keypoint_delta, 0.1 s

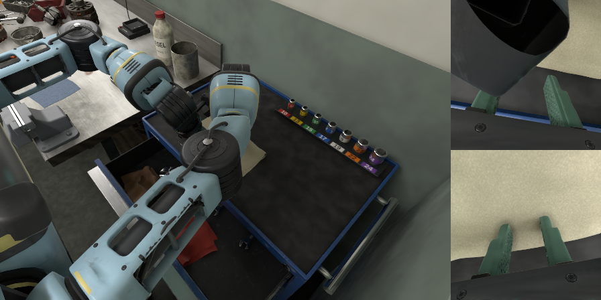R 30 601 556, 0 100 0, -68 0 73, 34. L -51 577 476, 25 94 24, 67 0 -74, 46. Base. Camera 761, 1 78 63, 100 -1 0

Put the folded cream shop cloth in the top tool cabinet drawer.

R501503499 L498501497509496502503496509 B500500500
